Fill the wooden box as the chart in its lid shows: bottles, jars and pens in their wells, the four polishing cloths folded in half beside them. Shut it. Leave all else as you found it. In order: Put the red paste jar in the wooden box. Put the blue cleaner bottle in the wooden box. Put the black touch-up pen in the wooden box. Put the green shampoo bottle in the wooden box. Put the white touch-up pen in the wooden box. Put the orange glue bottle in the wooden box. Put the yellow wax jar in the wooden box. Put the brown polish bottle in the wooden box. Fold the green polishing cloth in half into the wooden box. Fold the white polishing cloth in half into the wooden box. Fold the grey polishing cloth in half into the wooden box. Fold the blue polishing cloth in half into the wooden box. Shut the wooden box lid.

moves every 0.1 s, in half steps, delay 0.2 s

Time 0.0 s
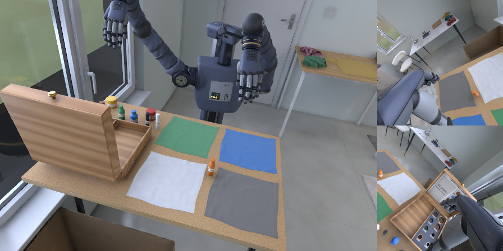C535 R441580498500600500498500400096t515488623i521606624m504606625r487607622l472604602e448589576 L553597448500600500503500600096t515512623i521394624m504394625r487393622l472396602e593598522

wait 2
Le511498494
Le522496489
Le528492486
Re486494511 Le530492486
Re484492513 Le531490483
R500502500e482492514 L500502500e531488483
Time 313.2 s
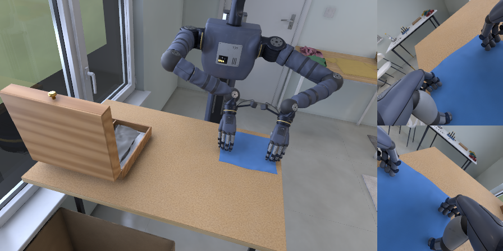C535 R563682480507600497484499401062t515508625i521586625m504585625r487586621l473588609e489604519 L607682469493600501530501595062t515492624i521415625m504415625r487414622l473412609e684619537

R500506500
Rt501500500
Rt501499499i500498500m500500501r500497500l500497500 L500506500
Rt501503500i500496501m500498500r500493500l500493500 Lt500499500i500501500r500503500l500503500
R500508502t501509499i500493500m500497499 Lt500494500i500503500m500501500r500506500l500506500
Rt500510500i500494500m500496500r500495500l500496500 L500508500t501490500i500506500m500502500
R500508500i500495500m500495500r500497500l500497500 Lt501488500i500506500m500503500r500504500l500503500
Rt500508500i500496500m500495500r500496500l500496500 L500506500m500504500l500502500
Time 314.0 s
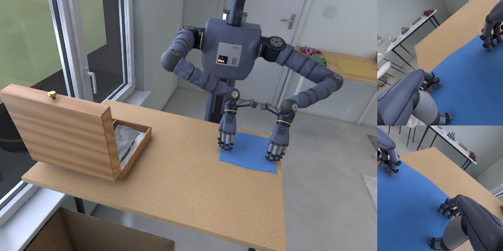C535 R563682481507600497484498401055t515511624i521579625m504583625r487579621l473581609e489605519 L607682470493600501530501595059t515491624i521418625m504415625r487419622l473417609e684619536

Rt500505500m500495500r500496500l500496500 Lt501489499i500504500m500505500r500503500l500503500
Rr500496500l500496500 Lt501491499i500504500m500505500r500504500l500504500
R500506498m500496500r500497500 Lt500492499i500504500m500505500r500504500l500504500
Rt501506499i500499500m500496500r500497500l500498500 L502508498t500495500i500503500m500505500r500504500l500504500
Rt501510499i500497500m500495500l500498500 Lm500505500r500504500l500504500
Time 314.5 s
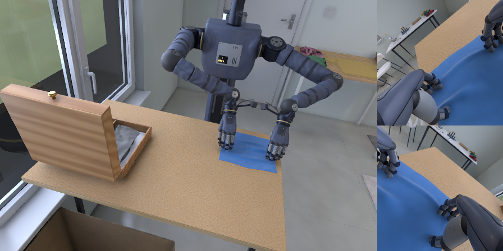C535 R563682481507600498484499401049t515513625i521575625m504579625r488573621l472575609e489605519 L607682470493600501530502595042t516479624i521425625m504419625r487424622l473422609e684619536

R498504500i500496500r500498500l500498500 Lt500499500r500504500l500503500
Rt500504500m500496500r500497500l500497500 Lm500504500l500503500
R500506500m500496500l500497500 Lt499500500r500502500
Rt499499500i500501500m500498500r500500501l500499500 L500508502t499501500r500500499l500500501
R500508502t499499500i500501500m500501500r500504500l500504500 Lm499503500r500497500l500497500
Ri500502500m500498500 Lt500499500i500501500m499500500r501500500l500501500
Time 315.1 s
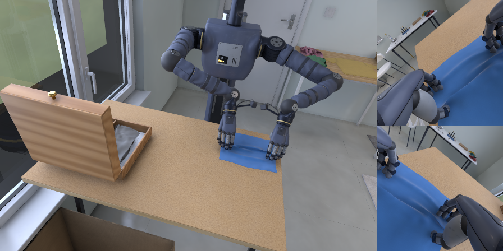C535 R563682480507600497484498401037t516522624i521571625m504575625r488569622l472571609e489605519 L607682469493600500530502595038t515478624i521426625m504423625r487429622l472427609e684620536

Lt500494500i500503500m500501500r500501500l500501499
R500508500t499498501 Lt501492499i500505500m500502500
Rt499500501i500498500m500496500r500499500l500499500 L502508500t501491499m500503500r500501500l500501500
Rt500503500m500499500r500496500l500496500 Li500504500m500504500r500502500l500502500
Rt500508499i500495500m500499500r500495500l500495500 Lt500495499i500503499m500504500r500503500l500503500
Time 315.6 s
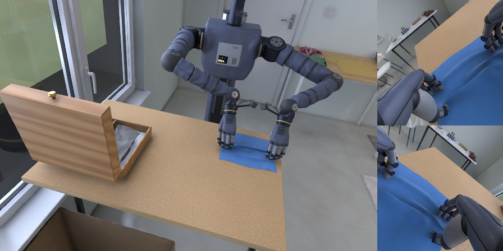C535 R563682480507600497483498401036t515522624i521572625m504573625r488573621l472575609e489605519 L607682469493600500530502595028t516471623i520431625m504424625r488429622l472428609e684620536

Rt500510498i500495499m500498499r500496500l500496500 Lt500499500m500504500r500503500l500503500
L502508502t500499500m500504500r500503500
Rt500507499i500497499m500497500r500498500l500498500 L502510502t500498500i500501500m500504500
Lm500504500
Ri500498500m500497500r500498500l500498500 Lt500497499i500502500m500504500l500501500
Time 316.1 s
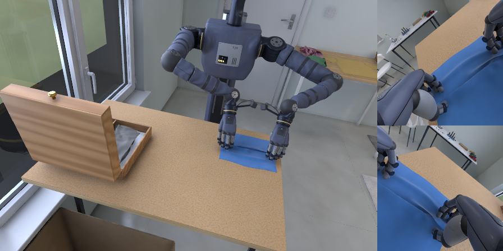C535 R563682480507600497484498401024t515531623i521567624m504572624r488568621l472570609e489605519 L607682469493600500531502595023t516468623i520434624m504425624r488434622l472431609e684620536

R500508502t500503499i500498500m500497500r500498500l500498500 Lm500505500r500501500
Ri500498500m500496500r500498500l500498500 Ll500501500
Lt500499500l500501500
R501508504i500499500r500499500 Li500501500
Rt500501500i500499500r500499500l501499500 L503508504502500500500m500504500
Rm500497500 Lt500499500r500501500l500501500
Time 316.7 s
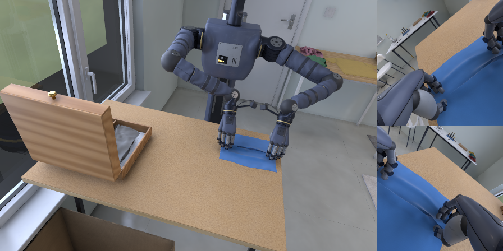C535 R563682480507600496484498401017t516535622i521564624m504571624r488565621l472567609e489605519 L607682469493600500530503595018t516465622i520436624m504427624r488435621l472432609e684620537

R500500500500500500500t500493502i500504501m500502501 L500500500500500500500m500504500
Rt500497502i500501501m500500501 Li500501500
Rt500503500i500498500m500499500 Lt500499500m500503500r500501500l500501500
Rt500506499i500496499 Lt500498500i500501500m500502500l500502500
R500502500t500506499i500496499m500497500r500499500l500499500 Li500501500m500502500r500501500
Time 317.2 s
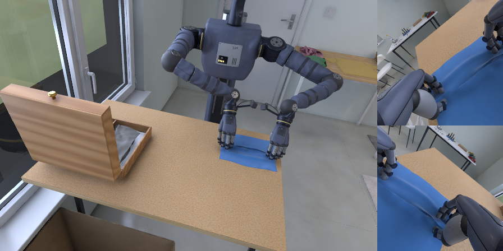C535 R563682480507600496484497401020t515533623i521564625m504570625r488564621l473566609e489605519 L607682469493600499531503595015t516464622i520437624m504430625r488436621l472433609e684620537

Rt500504499 Li500502500m500502500r500502500
Ri500498500r500498500l500498500 Lt499498500m500503500l500501500
Rt500502500i500498500m500498500 Li500502500
Rt500502500m500498500l500498500 Lt500498500i500502500r500501500l500502500
Ri500498500r500499500 Lt500498500i500502500m500502500r500502500
Ri500498500m500497500r500498500l500498500 Li500502500m500502500l501502500
Lm500502500r500502500
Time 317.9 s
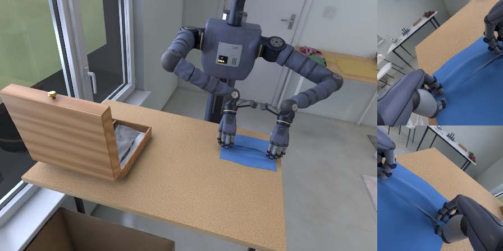C535 R563682480507600496484497401009t516540622i521559624m505568625r488561621l473563609e489605519 L607682469493600499531503595008t516460622i520440625m504434625r488439621l472437609e684620537

Rt500505498i500497499m500496499r500498500 L500500500t500501500m500502500r500502500l500502500
R500500500t501507498i500496499m500496499l500499500 L500498500t500502501l500502500
L500494500t500503501i501500500
Rr500499500l500499500 L500490500t499503501r500501500
Rt501506498i500495499m500498500r500499500l500499500 L500488502t499505501i500497501m500498501r500498500l500498501
Rl500499500 L500488502t499512501i500490501m500492501r500490501l499489501
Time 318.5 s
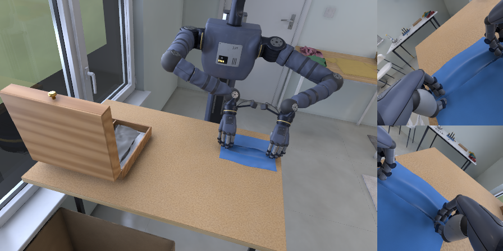C535 R563682480507600496484498401004t516542622i521558624m505564624r488559621l473561609e489605519 L607681469493600499531503595009t516463623i521441625m504436625r488442621l473440609e684619537

Rm500497500r500499500l500499500 L498488502t500519501i500483501m500487501r500483501l500485501
Rt500507497i499495498r500498500l500499500 L498490500502500500500t500518501i500484500m500487500r500486500l500483499
Rt500507498l500499500 L500492500t500512500r500491499l501489499
Ri499494498l500499500 L500494500r500493499l500494499
hold
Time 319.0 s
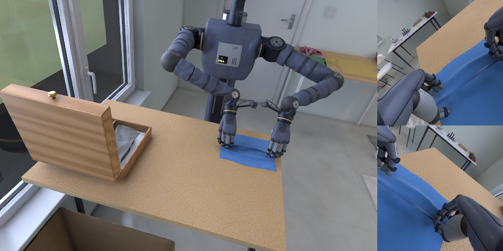C535 R563682480507600496484498401003t516542622i521557625m504563625r488557621l472559609e489605519 L607678469493600500531502595047t515484625i521422626m504421626r488425622l472421609e685618537

Rt501508497m500498499l500499500 Ll500499500
Rm500497499r500499500
Rl500499500
hold
Ri500494498
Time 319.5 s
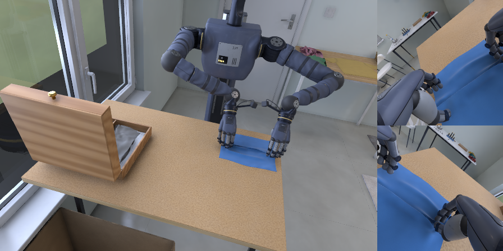C535 R563682480507600496484497401001t516542622i520557625m504561624r488556621l472558609e489605519 L607678469493600500531502595050t515486624i521421625m504420626r488420621l472418609e685618537

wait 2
R500496502
R500492502
R500486500
R500480500
R500476500
R500476500
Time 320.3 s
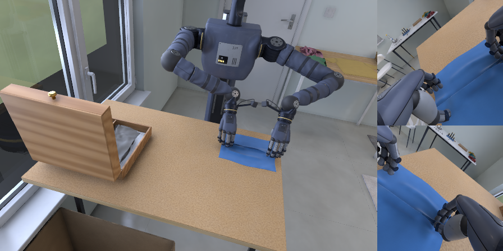C535 R563679480507600496484498401000t516543622i521557625m505560624r488556621l472558609e489603519 L607678469493600500531502595050t515486624i521421625m504420626r488420621l472418609e685618537

R502476500
R504476499500498500500
R504474499e498480500
R502474500e500480500
R504478499500498500500e500484502
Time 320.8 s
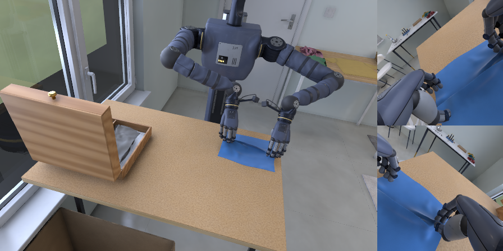C535 R563674480507600496484497401000t516543622i521557625m504560624r488556621l472558609e488599519 L607678469493600500531502595050t515486624i521421625m504420626r488420621l472418609e685618537

R502484500 Le500502498
R502486500 L500498500
R502488500
R500498502
hold
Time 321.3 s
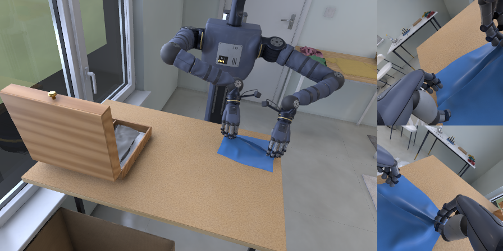C535 R564668480507600496485497401000t516543622i521557625m505560624r488556621l472558609e488596519 L607678469493600500531502595050t515486624i521421625m504420626r488420621l472418609e685618537

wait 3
L498500500
L498504500
L498506500
L496508501
L496508501
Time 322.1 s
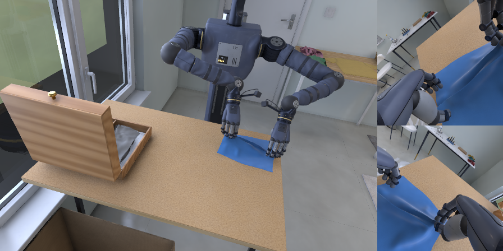C535 R564668480507600497485498401000t516543622i521557625m505560624r488556621l472558609e488596519 L606678470493600500531502595050t515486624i521421625m504420626r488420621l472418609e684618536

L496508501
hold
L498502500
hold
hold
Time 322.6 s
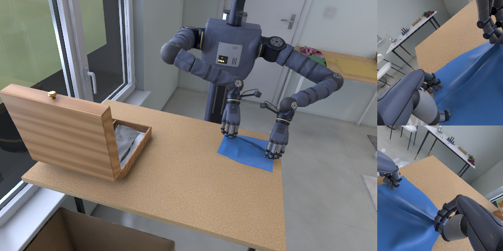C535 R564668480507600497485498401000t516543622i521557625m505560624r488556621l472558609e488596519 L605680470493600500531502595050t515486624i521421625m504420626r488420621l472418609e684619536

L500500500
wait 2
L498502500
L498504500
hold
L500502500
L500504500
L500506500
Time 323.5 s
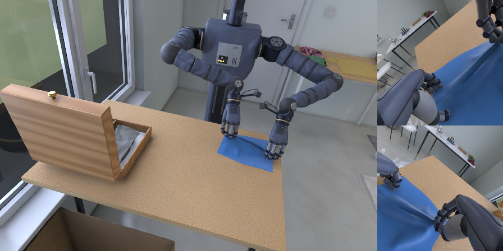C535 R564668480507600497485498401000t516543622i521557625m504560624r488556621l472558609e488596519 L605681470493600500531502595050t515486624i521421625m504420626r488420621l472418609e684619536

L498506500
L498506500
L500506500
L500508502
Lm499500500
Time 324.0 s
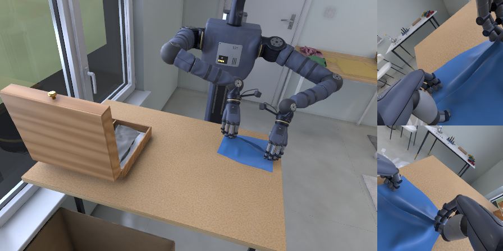C535 R564668480507600496485497401000t516543622i521557625m505560624r488556621l472558609e488596519 L605682469493600500531502595050t514486624i521421625m504421625r488420621l472418609e683620536

Lt501499500
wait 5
L500506500t502499501
Lm500501500
Lt501497500i500502500m500503500r500503500l500502500
L500508502t501495500m500501500r500507500l500506500
Lt501490499i500505500m500502500l500506500
Lt501488498i500505499m500502499
L500506500i500505499m500503499r500502500l500503500
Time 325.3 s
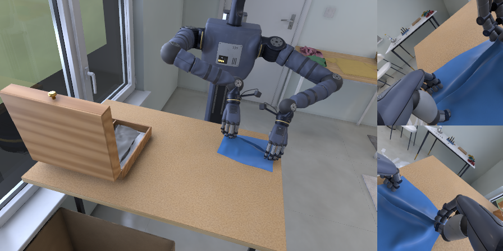C535 R564668480507600496485497401000t516543622i521557625m505560624r488556621l472558609e488596519 L605682469493600500531502595048t514485625i521423625m504422625r488424621l472422609e683620536

Lt501491499i500504500m500504500r500503500l500503500
Lt500494500i500503500m500504500r500504500l500503500
L500506502i500503500m500504500l500503500
L500506502500500500500t500496500i500503500m500505500r500503500l500504500
L500506502t500495499i500504500m500505500r500503500
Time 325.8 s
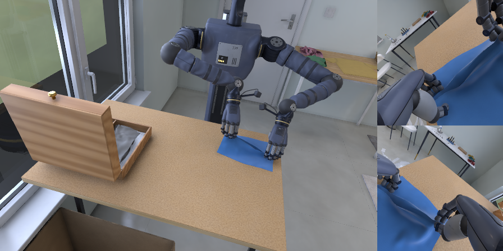C535 R564668480507600497485498401000t516543622i521557625m505560624r488556621l472558609e488596519 L605682469493600500531502595030t515473623i521430625m504425625r488430621l472427609e683620536

Lm500504500r500504500l500503500
Lt500495499i500503499m500504500l500503500
Li500503500r500503500l500503500
L501506504t500497500i500503500m500503500
Li500502500m500503500r500502500l500502500
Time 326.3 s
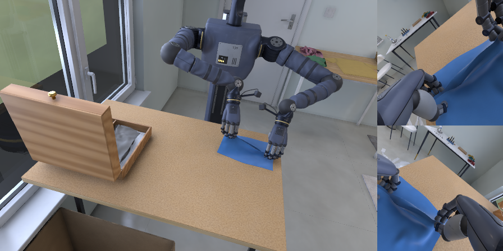C535 R564668480507600497485498401000t516543622i521557625m505560624r488556621l472558609e488596519 L605682469493600499531503595020t515468622i521435624m504431625r488435621l472433609e683620536

Lt500497500i500502500m500504500r500502500l500502500
L500500500500500500500t499505502i500499501m500504501r500498500l500499500
Lt500503501i500499500m500499500r500501500l501501500
Lt500497500i500503500m500501500r500503500l501502500
Lt501492498i500505499m500501499l500503500
hold
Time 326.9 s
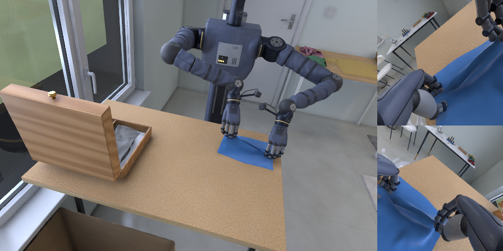C535 R564668480507600497485498401000t516543622i521557625m505560624r488556621l472558609e488596519 L605682469493600499531503595018t515467623i521436625m504433625r488437621l472435609e683620536

Lt500497499r500501500l500502500
Lt499510502i500495501m500501501r500495500l500496500
Lt499505502i500500501r500503500l500504500
Lt499502502i500502501m500503501l500505500
L500500500t500498501i500505500m500504500
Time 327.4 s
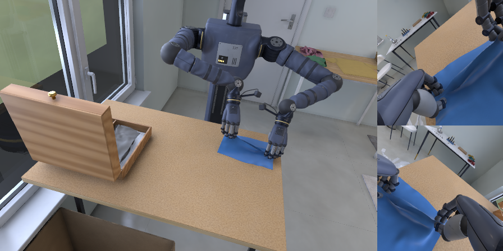C535 R564668480507600496485498401000t516543622i521557625m505560624r488556621l472558609e488596519 L605682469493600499531503595015t515466623i521438625m504435625r488438621l472436609e683620536

L500500500t500497501i500506500m500505500r500505500l500506500
Lt500495500i500506500m500505500r500505500l500506500
Lt500494500i500506500m500505500r500505500l500506500
Lt500493499i500506499m500505500r500505500l501506500
Lt500494500i500507499m500505500r500505500
